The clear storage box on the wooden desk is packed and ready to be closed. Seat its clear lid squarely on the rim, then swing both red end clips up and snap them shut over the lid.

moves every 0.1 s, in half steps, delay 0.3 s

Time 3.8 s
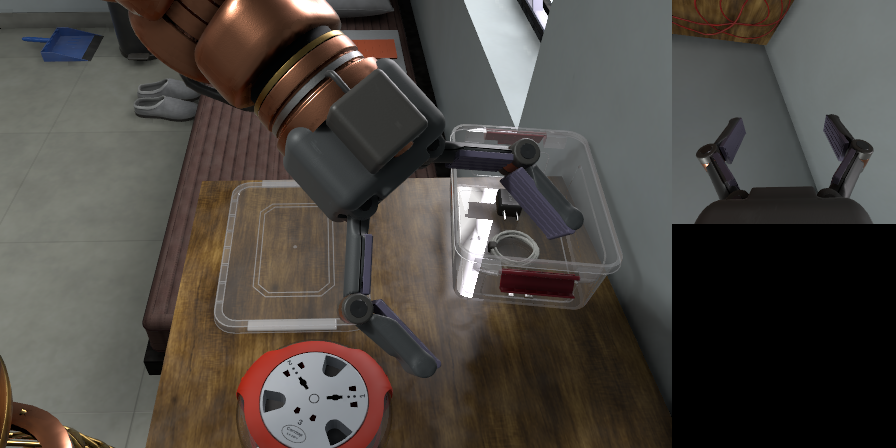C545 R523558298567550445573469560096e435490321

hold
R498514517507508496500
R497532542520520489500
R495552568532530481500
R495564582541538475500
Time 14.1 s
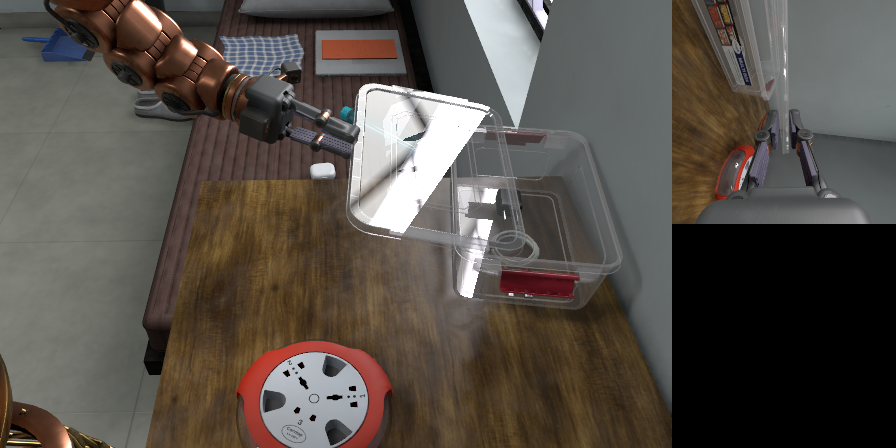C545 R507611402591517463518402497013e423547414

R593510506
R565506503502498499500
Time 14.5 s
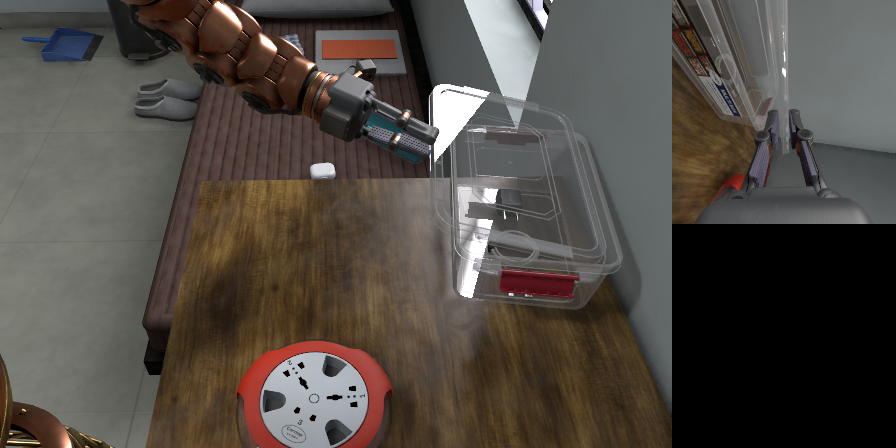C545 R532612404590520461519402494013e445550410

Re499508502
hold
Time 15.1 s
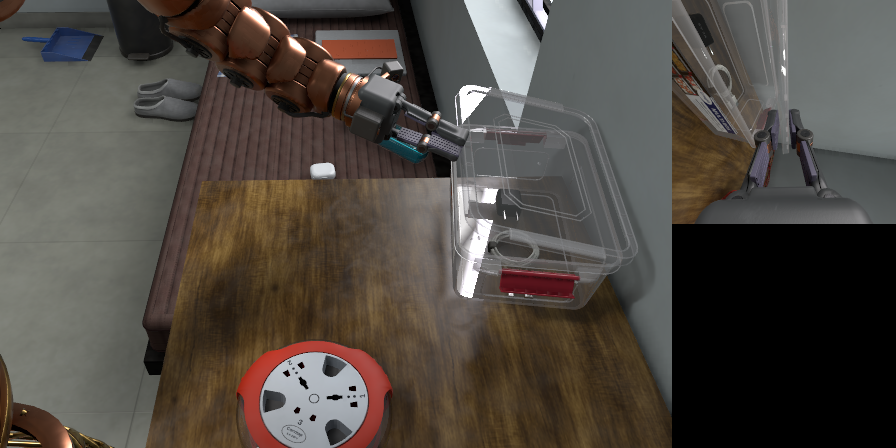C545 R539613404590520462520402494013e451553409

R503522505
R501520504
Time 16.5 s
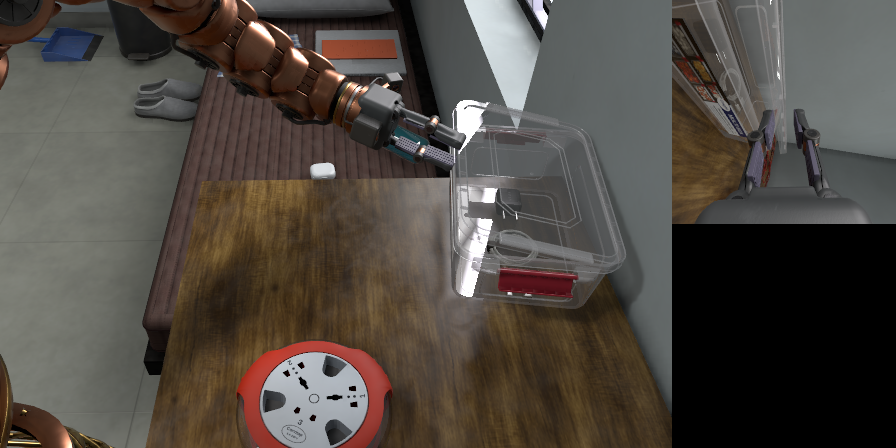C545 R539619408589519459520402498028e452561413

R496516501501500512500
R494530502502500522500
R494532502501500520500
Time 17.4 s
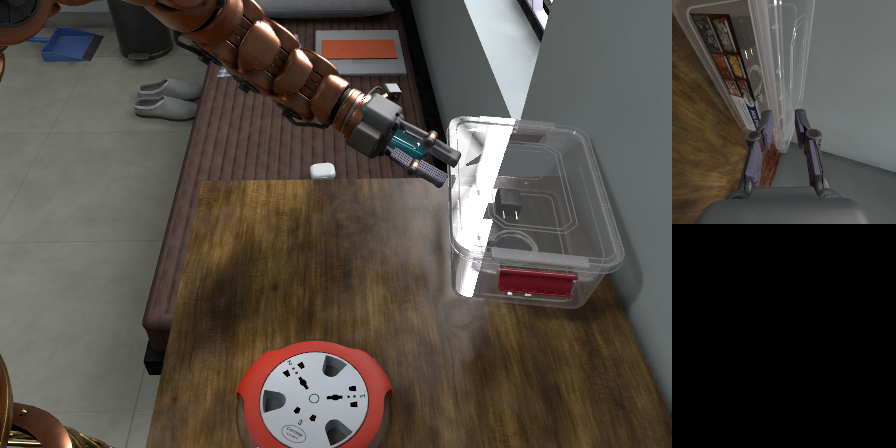C545 R538627408586532460534406497028e454560412

R493506558558518485500
R499514565565520481500
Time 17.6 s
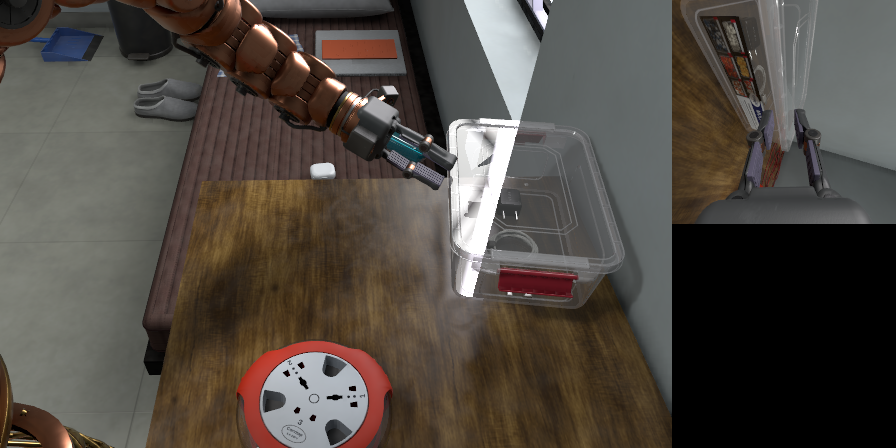C545 R536628409586533460533406493024e453560413

R502512568565520481500
R504512567565520481500
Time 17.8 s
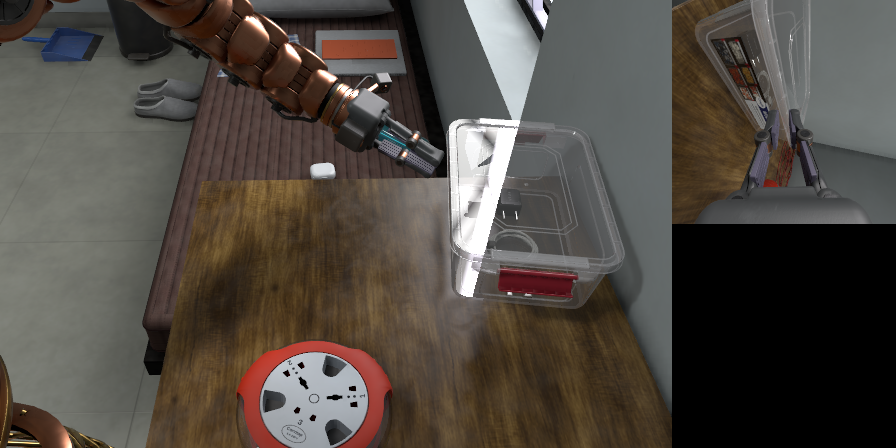C545 R534627414585535461528407478008e450559415

R509510566567520480500
R515512564567520478500e507528517
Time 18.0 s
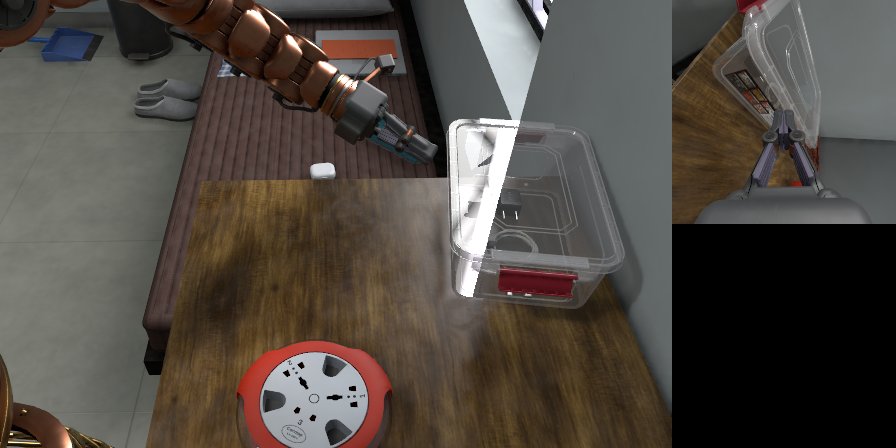C545 R533629421585538463520413455000e450561418

R521516565565520479500
R528518565567520478500
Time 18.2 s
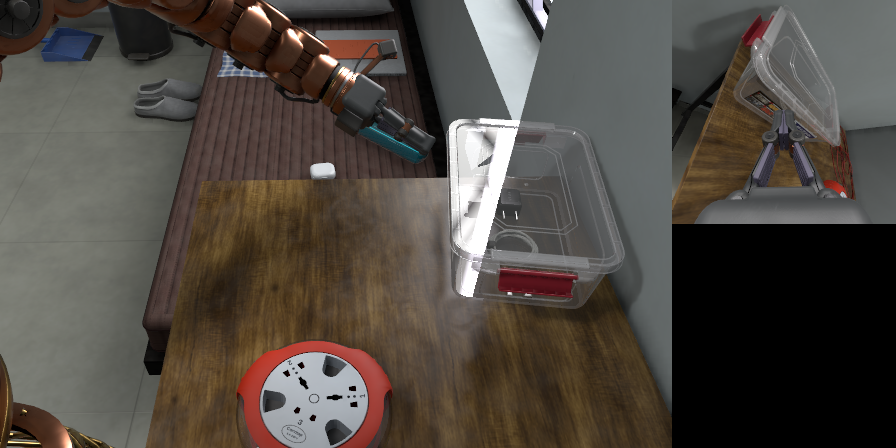C545 R534630428584541466510425434000e449563420

R530518565564518477500
R528516550556516479500
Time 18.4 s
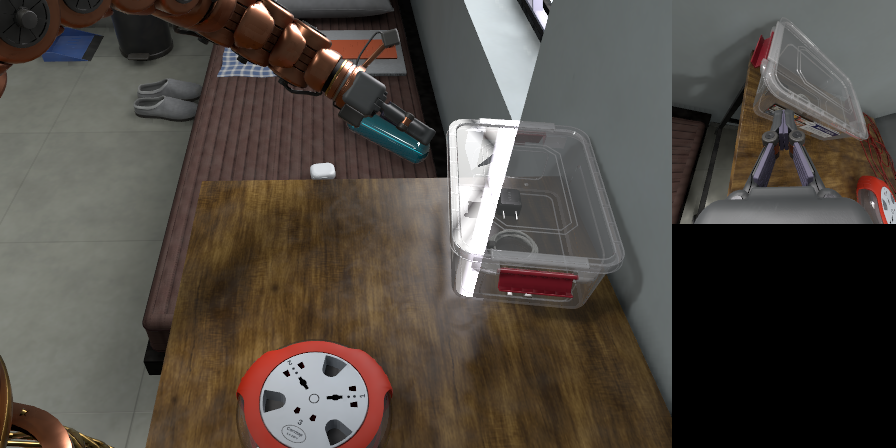C545 R535631435585542469499442418000e449566422

R523510541545512484500
R513506524527506491500
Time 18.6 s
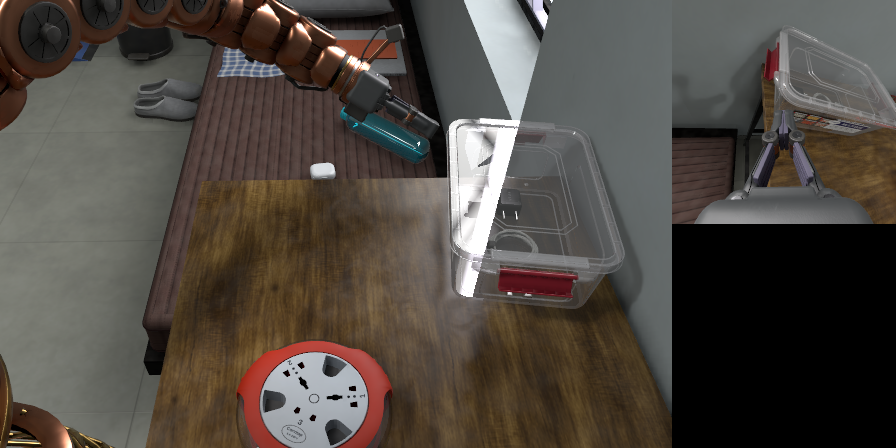C545 R538633442586543472488464407000e450571424

R506500509509500495500
hold
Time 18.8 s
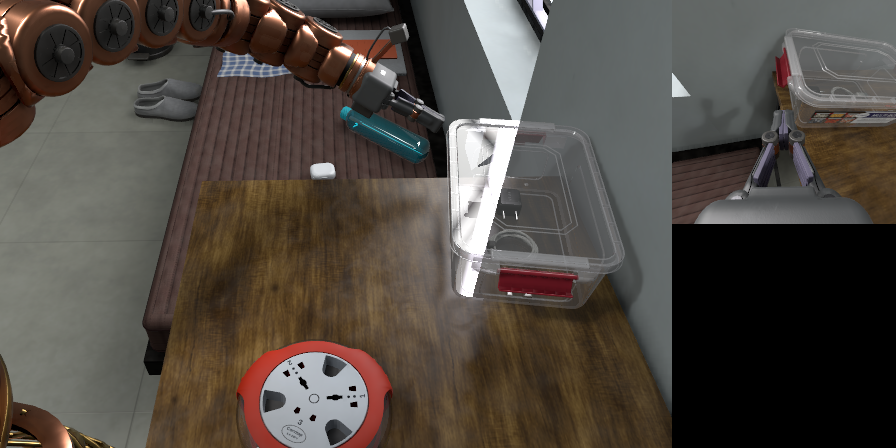C545 R541635448587542475479486403000e451578426

R500500500
R503502497
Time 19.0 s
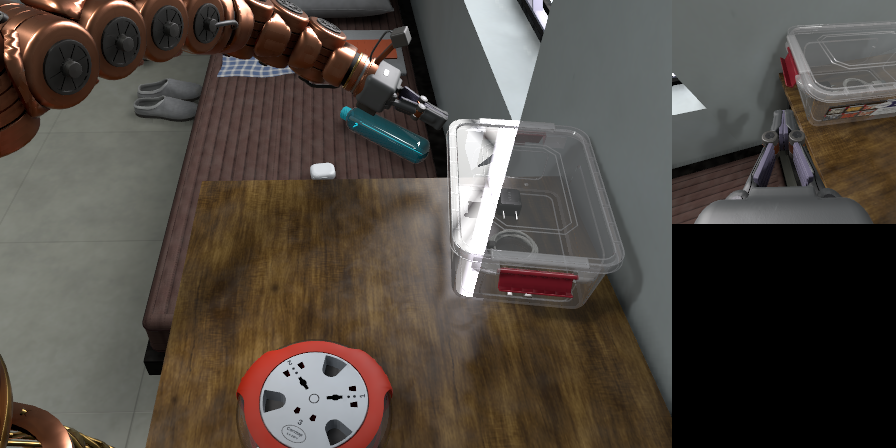C545 R543636451588541477476497403000e452581427

R523514484
R544528470
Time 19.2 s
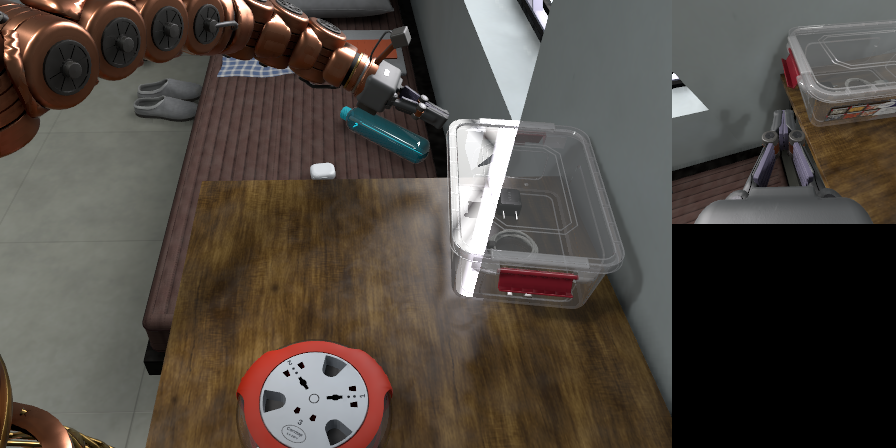C545 R543636451589541478476498403000e452581427

R555532465
R556528470
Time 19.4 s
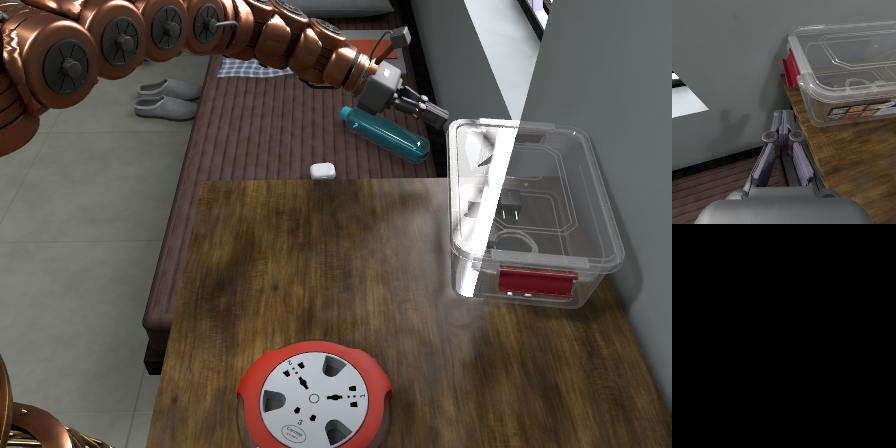C545 R543636451589541478477498403000e452581426

R554520479
R546512488
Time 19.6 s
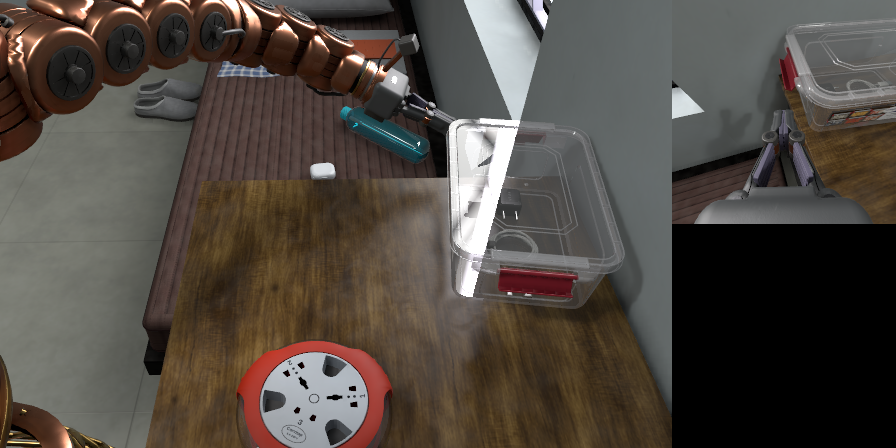C545 R547639448589541478477498403000e455584425

R529500499
R511490511
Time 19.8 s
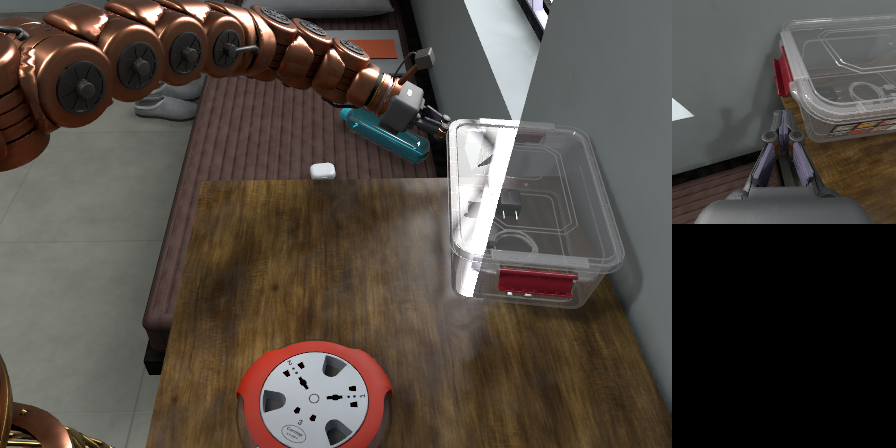C545 R553642444588541478476498403000e459588423

R503484520499500498500
R503484518
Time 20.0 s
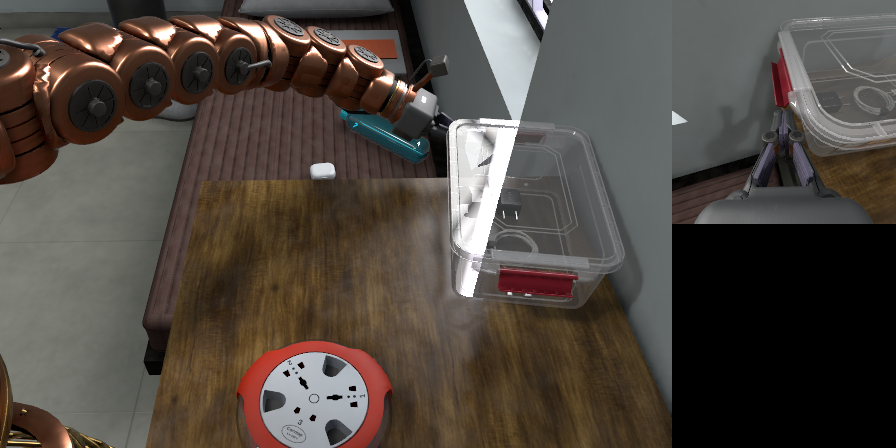C545 R559643443588541477476498403000e462593421

R502484514
R502476514502500499500
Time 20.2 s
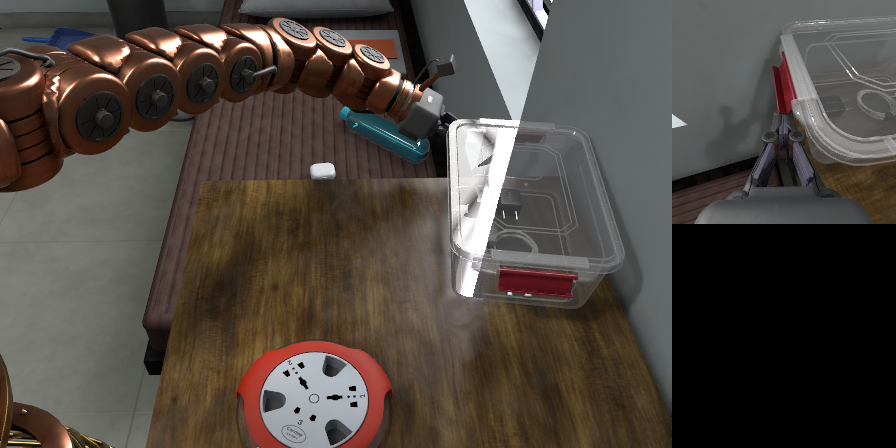C545 R560643444588541478477498403000e463594421

R501474510
R501468502
